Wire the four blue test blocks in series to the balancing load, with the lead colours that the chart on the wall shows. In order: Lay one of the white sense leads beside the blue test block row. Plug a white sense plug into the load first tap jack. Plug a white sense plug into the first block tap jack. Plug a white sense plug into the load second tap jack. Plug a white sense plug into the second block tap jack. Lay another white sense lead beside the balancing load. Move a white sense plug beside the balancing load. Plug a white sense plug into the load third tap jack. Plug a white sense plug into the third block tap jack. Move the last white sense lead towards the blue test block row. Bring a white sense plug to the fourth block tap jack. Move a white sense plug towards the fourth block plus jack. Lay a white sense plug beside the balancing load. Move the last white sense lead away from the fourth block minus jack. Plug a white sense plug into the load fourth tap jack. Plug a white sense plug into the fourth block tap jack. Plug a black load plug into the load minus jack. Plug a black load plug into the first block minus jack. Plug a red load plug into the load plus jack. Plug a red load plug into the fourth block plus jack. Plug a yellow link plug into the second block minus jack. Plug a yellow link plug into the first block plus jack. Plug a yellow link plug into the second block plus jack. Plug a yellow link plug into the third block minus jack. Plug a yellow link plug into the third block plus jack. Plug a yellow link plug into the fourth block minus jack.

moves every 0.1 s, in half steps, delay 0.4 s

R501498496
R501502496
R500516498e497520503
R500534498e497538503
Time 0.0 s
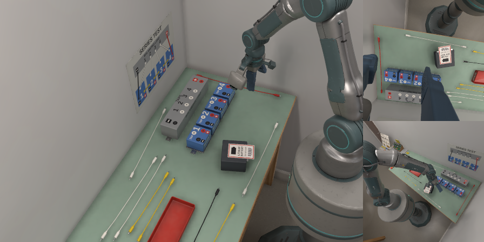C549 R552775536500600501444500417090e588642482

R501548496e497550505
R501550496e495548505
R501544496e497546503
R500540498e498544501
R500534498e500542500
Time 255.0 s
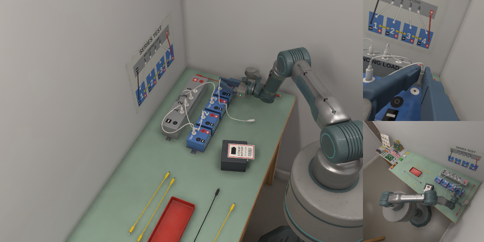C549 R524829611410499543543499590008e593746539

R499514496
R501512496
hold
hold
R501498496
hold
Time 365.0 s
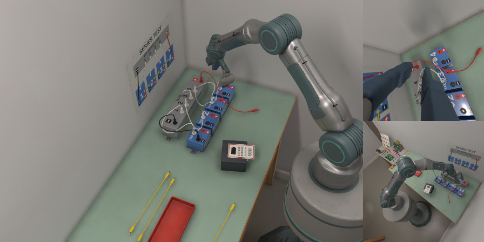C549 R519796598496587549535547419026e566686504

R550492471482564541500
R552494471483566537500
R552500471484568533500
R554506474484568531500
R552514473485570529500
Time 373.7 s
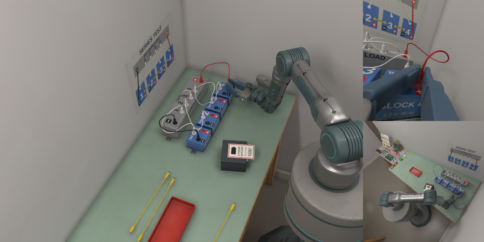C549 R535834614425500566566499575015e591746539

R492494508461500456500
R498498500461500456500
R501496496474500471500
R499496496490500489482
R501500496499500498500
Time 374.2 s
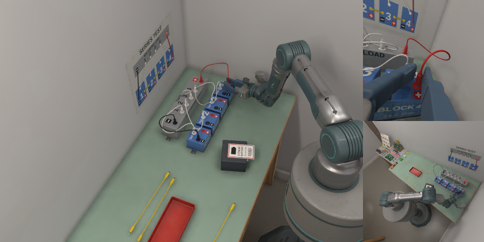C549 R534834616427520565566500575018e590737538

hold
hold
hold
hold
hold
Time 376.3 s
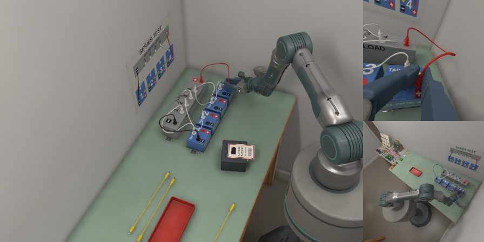C549 R534836616432540561566499575010e589726536

R501492496
hold
hold
hold
hold
R501492496500500500512
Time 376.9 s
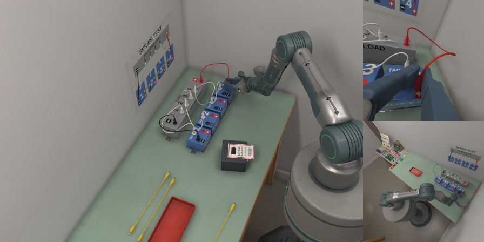C549 R534836616432541561566499575010e589724535

hold
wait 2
R501500496
hold
R503498497
R512492493
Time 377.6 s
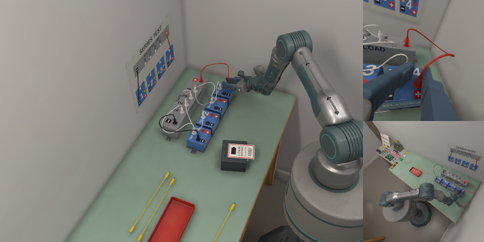C549 R534835616432541561566499575022e589724535

R522484485
R533474475
R537468466
R539462456498500500500
R536460445494500499504
R527462420486498497500
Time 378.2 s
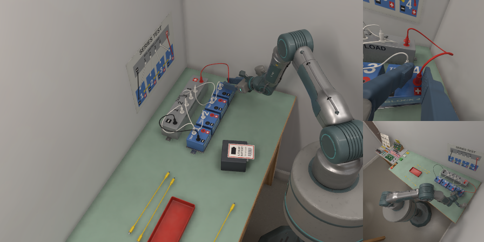C549 R536834614432542561566499575022e590722535

R515468393481492493500
R493476373476480488500
R469488363476468482500
R449496360476458478500
R440498362480452473500
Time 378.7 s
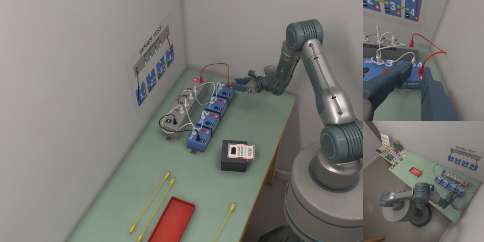C549 R545826601433545559566502575026e595708531

R435498365483448469500
R435498367487446466500
R434500369496444464500
R434500371502444464500
R432498373509444463500
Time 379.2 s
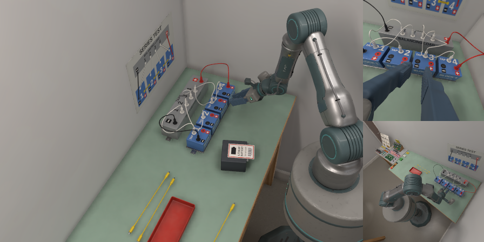C549 R537823568430565529545508589026e591691521

R431498377515444464500
R430500381521444470500
R429502382526446477500
R429504384531446483500
R426504388534446487500
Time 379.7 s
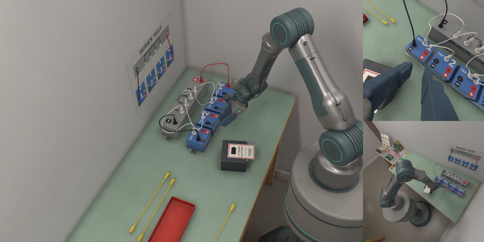C549 R520824535449586498500502600026e573681504

R421508391533446491500
R418514394534446496500
R413522401533450498500
R411532409531454499500
R409546425525462500500
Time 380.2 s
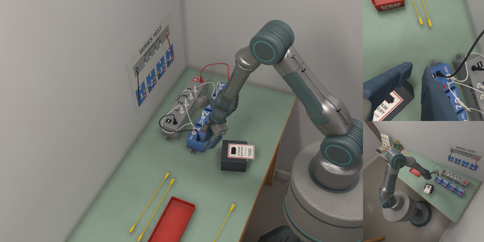C549 R501825506469595502452482586026e554678481

R409558441516472502500
R422564463508482502500
R441564482503490503500
R460554497
R475542502
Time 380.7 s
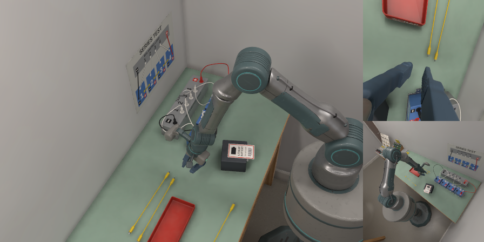C549 R477832481468593516421464550026e537686460

R488522505
hold
hold
hold
hold
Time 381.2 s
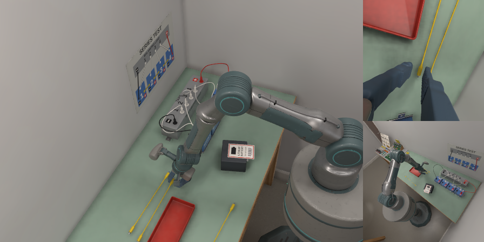C549 R463848475466592517417462541026e526703456

hold
R506500501
R507502504
hold
hold
hold
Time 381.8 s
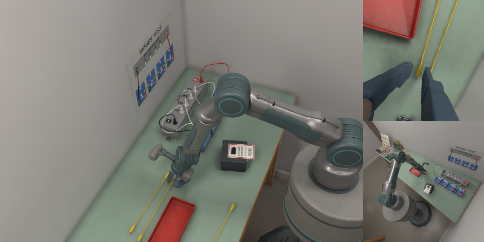C549 R462849476466592517418462542026e525704456

R501510504500498500492
R498522510500496500500
R496528509
R497524505500498500495
R497522503
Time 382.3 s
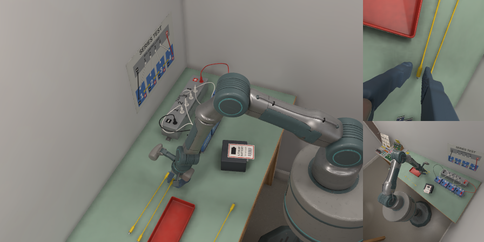C549 R462850476466592517418462542026e525704457

R500524502
R500516502
R500512502500500502496
R497512503
R497512503500500500497
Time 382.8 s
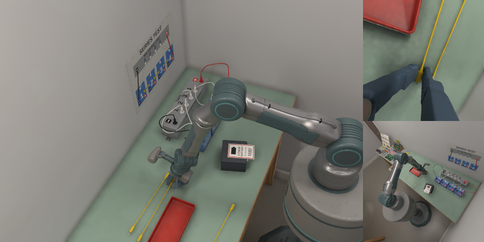C549 R461856478466593516416462540013e523711458

R497512503500500500500
hold
hold
R500512502
hold
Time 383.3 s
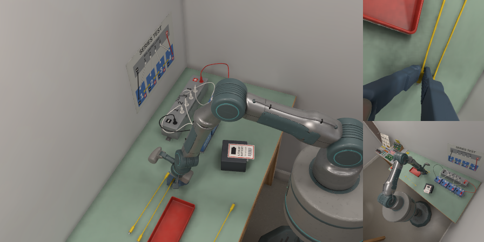C549 R461856478466592516417462540008e522712459

hold
R500496502
R501478502
R502452500
R504426499501500502500
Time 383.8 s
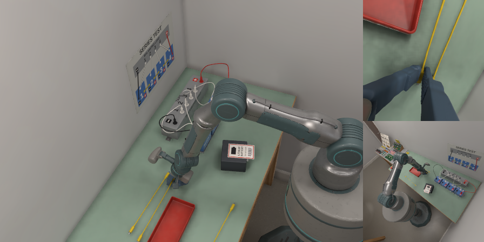C549 R461856478465592516417462540008e522712459

R505406497499500506500
R503396495498500510500
R501392494495500511500
R500394492493498511500
R498394489491498512500
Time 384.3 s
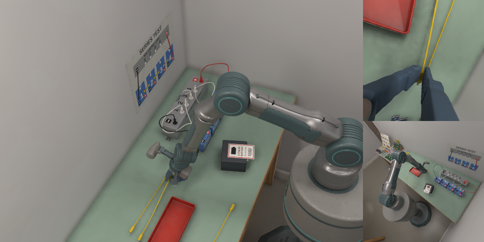C549 R460846478464592517417461540008e525704458

R499392487490498514500
R496392483488498516500
R495394478486496515500
R491396475484494517500
R490396473484492517500
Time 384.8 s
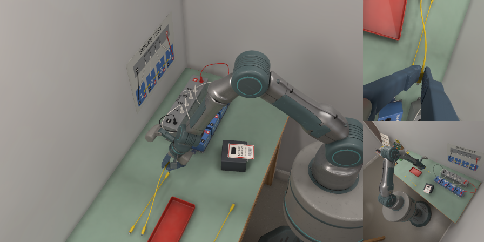C549 R459818476455588511421454541008e538684457

R487396468486490517500
R489396467486490517500
R500394473486492517500
R517396490484494517500
R540408514485500513500
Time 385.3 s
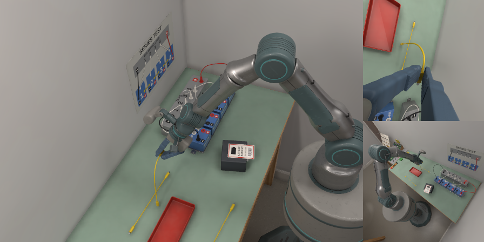C549 R456791469443582498426449544008e554669455

R560424535484504508500
R572440550484508506500
R578454560482510506500
R581468565483512504500
R583476567483514504500
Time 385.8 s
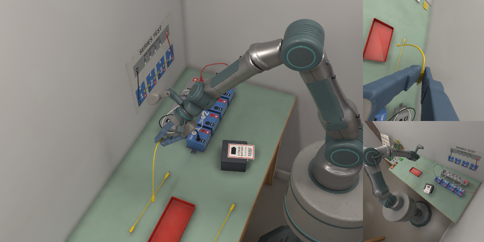C549 R460766467433573486431445548008e570658454

R583480567483516504500
R582484569483518504500
R582488569483518504500
R582492571481520504500
R582492571481520504500
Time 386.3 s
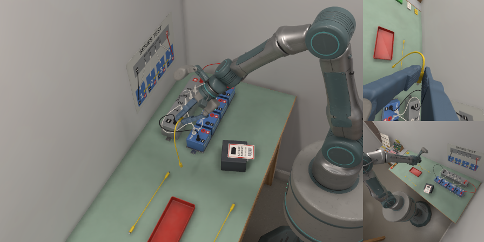C549 R480756483427566483440450562008e587652456

R582496571483522504500
R582500571482522506500
R581502573482522508500
R581504573479522509500
R581508573479524509500
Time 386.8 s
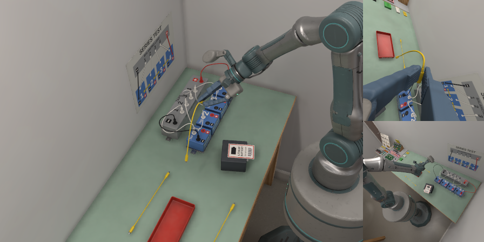C549 R501753501422560485454460579008e597650459

R582510571481524510500
R580512570481524512500
R580518570481522512500
R577522572481522512500
R578524570483522512500
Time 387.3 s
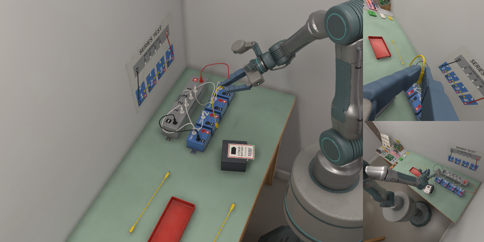C549 R522754520415551491474472593008e603651467

R578528568483522512500
R577532566485522511500
R575536565487520509500
R572538562490520508500
R568540559493518504500
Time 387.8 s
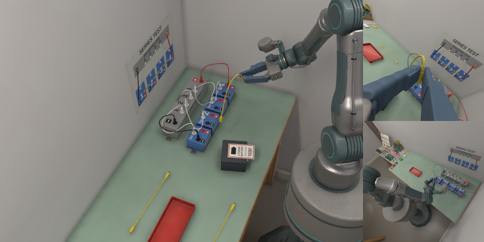C549 R543760538408540501495487599008e609655482

R560538551495516503500
R550534541496512501500
R536526529
R526520521
R514510510
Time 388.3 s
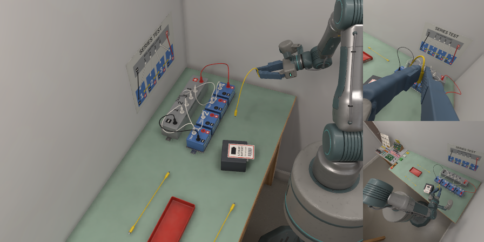C549 R562770555407534513513497599008e618665499

R506502501
hold
hold
hold
hold
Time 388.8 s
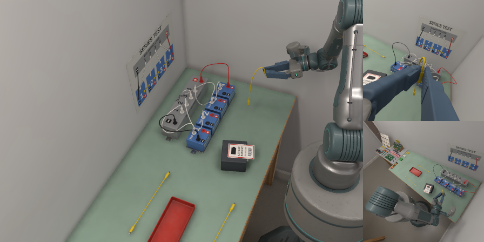C549 R569776562407534516516499599007e623671506

R499496494
R497496493
hold
hold
hold
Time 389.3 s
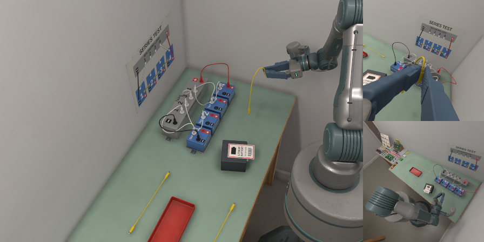C549 R569775562407534516517499599007e623671506

hold
hold
hold
hold
hold
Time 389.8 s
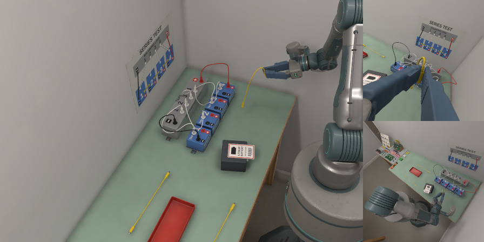C549 R568775562407534516517499599007e623671506

hold
hold
hold
hold
hold
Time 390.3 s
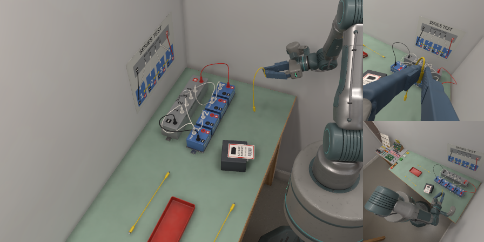C549 R568775562407534516517499599007e623671506

hold
hold
hold
hold
hold
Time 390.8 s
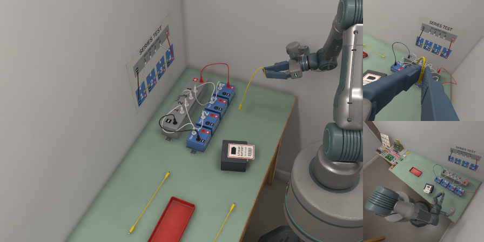C549 R568775562407534516517499599007e623671506

hold
hold
hold
hold
hold
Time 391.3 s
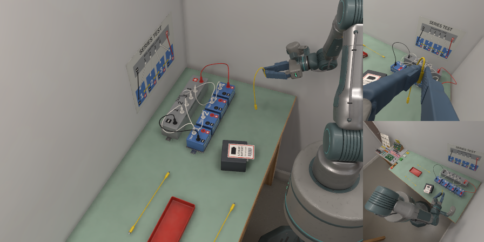C549 R568775562407534516517499599007e623671506

hold
hold
hold
hold
hold
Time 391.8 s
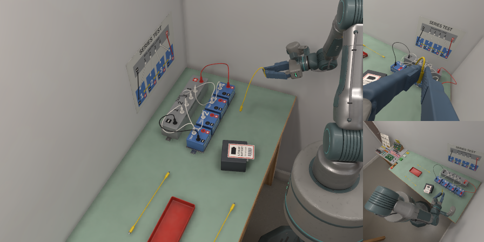C549 R568775562407534516517499599007e623671506

R501526496
R499560496
R497594497500500502500
R495612497501500504500
R493626496502502509500
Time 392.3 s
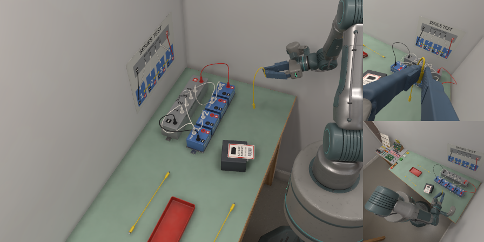C549 R568776562407534516517499599007e623671506

R489632493504502511500
R481632491503500513500
R471630491503500515500
R455624489503502515500
R438614485503502515500
